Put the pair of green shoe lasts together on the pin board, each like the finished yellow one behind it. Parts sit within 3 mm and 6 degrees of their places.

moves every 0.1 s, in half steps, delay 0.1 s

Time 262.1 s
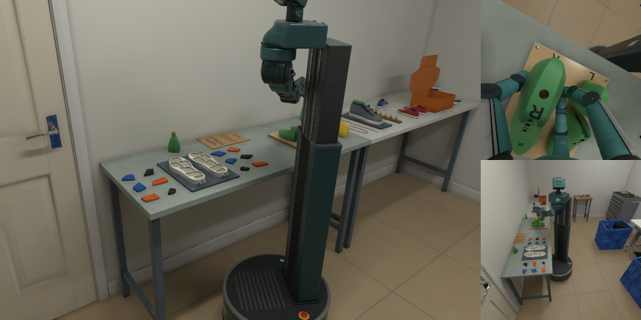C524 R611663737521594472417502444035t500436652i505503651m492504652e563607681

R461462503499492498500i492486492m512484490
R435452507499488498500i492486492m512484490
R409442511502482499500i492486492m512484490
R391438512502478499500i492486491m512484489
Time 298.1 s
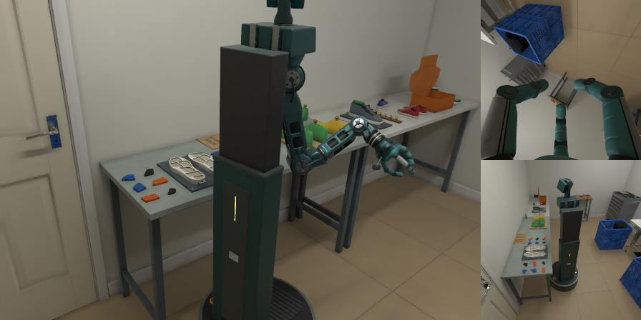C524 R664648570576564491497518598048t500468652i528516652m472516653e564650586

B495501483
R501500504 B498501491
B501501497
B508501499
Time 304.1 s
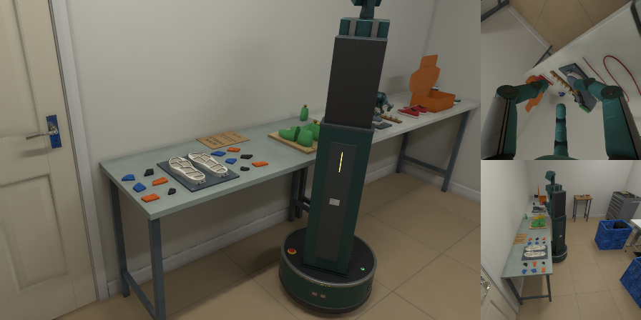C524 R703648776548564559417512554048t500468652i528516652m472516653e644652701

R385500583505462509500
R385500583505462509500
R386500585503462510500
R385500583502464508500
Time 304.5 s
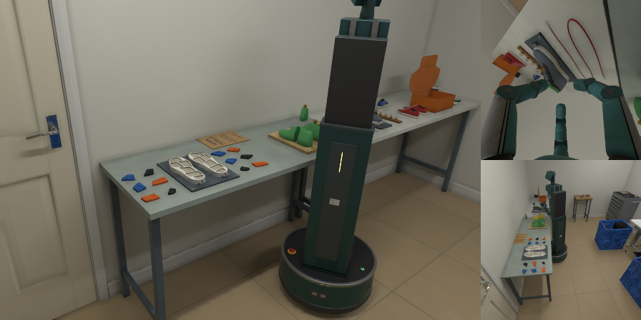C524 R678648793528564571405506531048t500468652i528516652m472516653e645652707

R385500583498464507500
R384500585494464506500
R384498585487466504500
R384498585478468503500
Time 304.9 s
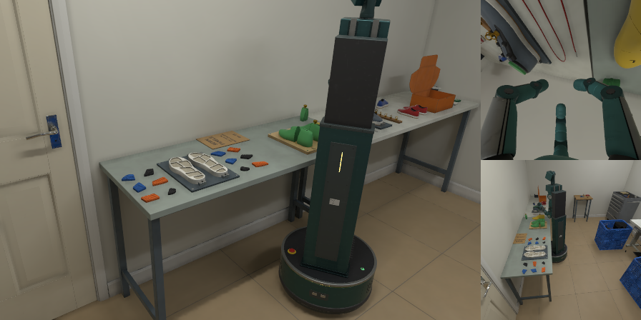C524 R654649811507567574400503507048t500468652i528516652m472516653e641651721

R386498587465468500500
R388496586453468496500
R400496576445472492500
R415496563443478490500
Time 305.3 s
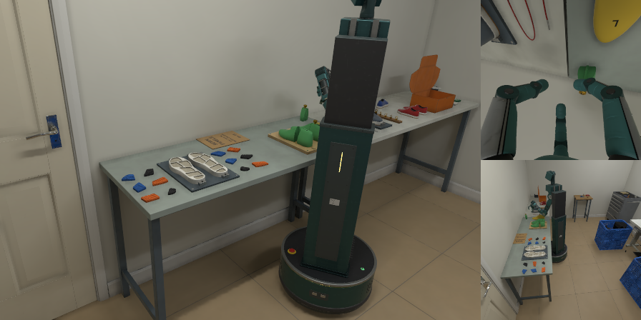C524 R629649828494585552401503483048t500468652i528516652m472516653e630638749

R432496552447482491500
R448498541452486492500
R461502531460488491500
R471504521469492493500
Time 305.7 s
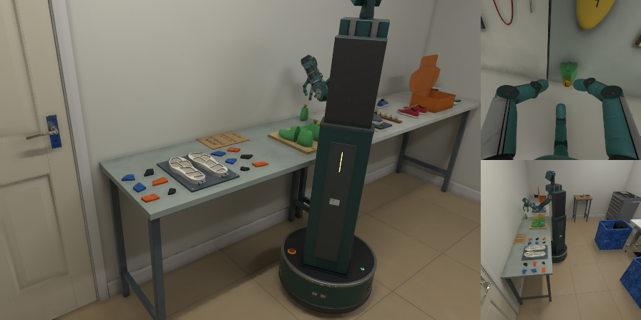C524 R616649837497599515404501471048t500468652i528516652m472516653e621618769

R481512514478494496500
R488516510485496498500
R495514504
hold
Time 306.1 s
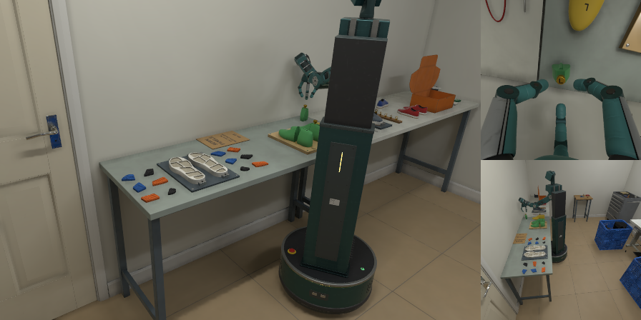C524 R612651840500600500406499467048t500468652i528516652m472516653e618609774

hold
hold
R499522502499500498500t500505500i496498500m505497500
R499542502
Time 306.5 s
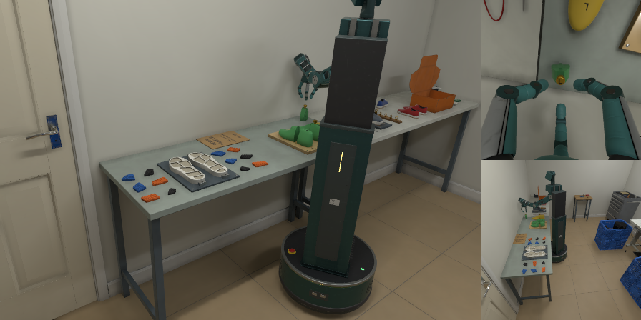C524 R612652840499600500406500467048t500468652i528516652m472516653e618609774

R499550502t500505500i496498500
R498546501t500505500i496498500m505497500
R500538500t500505500i496498500m505497500
R500528500t500505500i496498500
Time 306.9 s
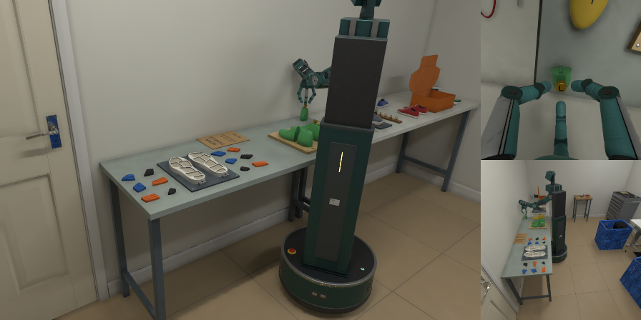C524 R611662840500600500406500467035t500475652i523513652m478513653e618611773

R500516500t500505500i496498500m505497500
R500510500t500505500i496498500m505497500
Rt500505500i496498500m505497500
Rt500505500i496498500m505497500
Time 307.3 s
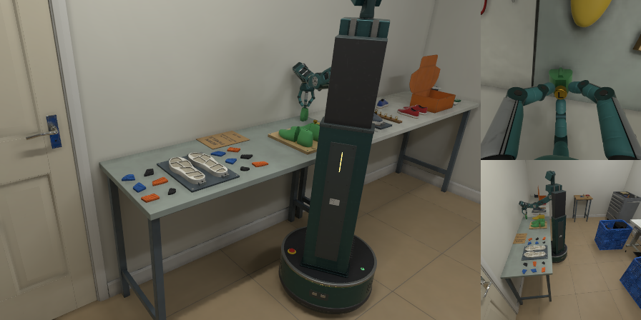C524 R611665840500600500406500467023t500481652i519511652m484509653e618611773

Rt500505500i496498500m505497500
Rt500499500i496498500m501500499
Rt500505498i494496497m507496496
Rt500514493i483490490m518489489
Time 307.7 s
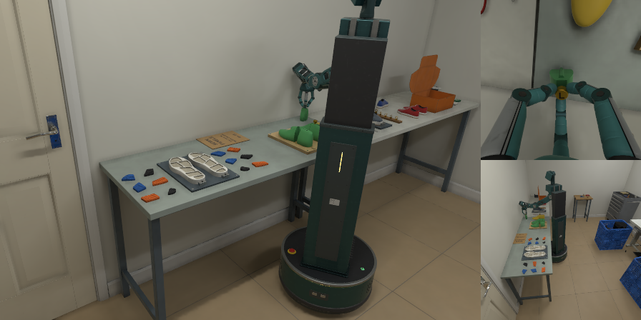C524 R611665840500600500406500467018t500483653i516509653m486508653e618611773

Rt500522488i476486483m526485482
Rt500517491i480489487m521488486
Ri481489488
hold
R500496500
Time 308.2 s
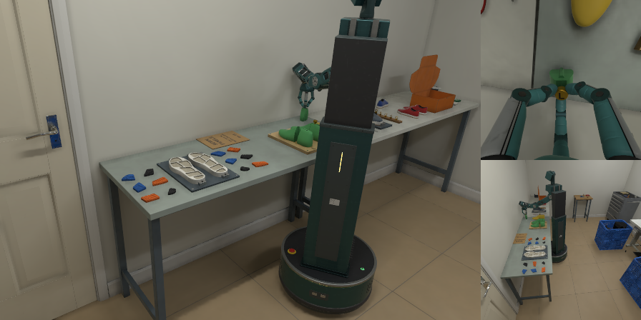C524 R611665840500600500406500467015t500485652i515509652m487507652e618611773

R500484500
R500466500
R504444501500498500500
R511424501500494500500t500517491i479488487m522487486
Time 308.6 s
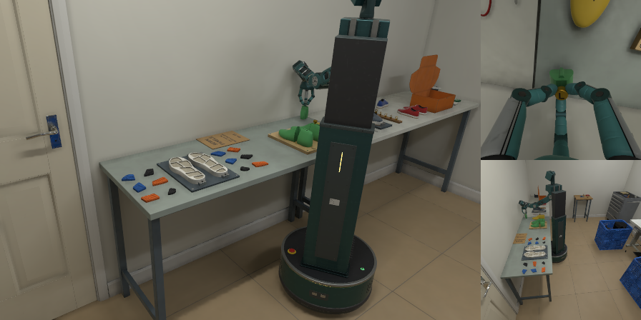C524 R612659840500600500406500466015t500485652i515509652m487507652e618610773

R530414503500482500500t500519489i477486484m524486483
R550414508500470500500t500521488i474485482m527484481
R561420509500464500500t500522487i473484481m528484480
R559430509500464500500
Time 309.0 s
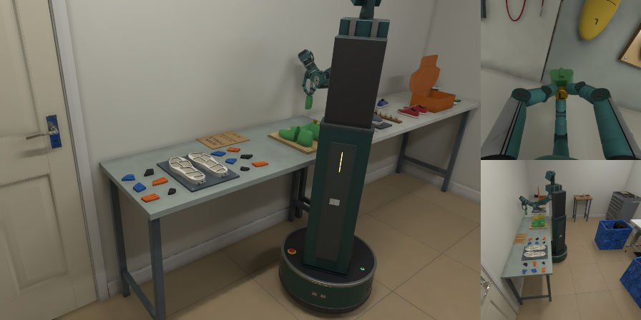C524 R620641842500600501414500449015t500485652i515509652m487507652e623610775

R551442510500468500500
R542452508500474500500
R525472505499484498500
hold
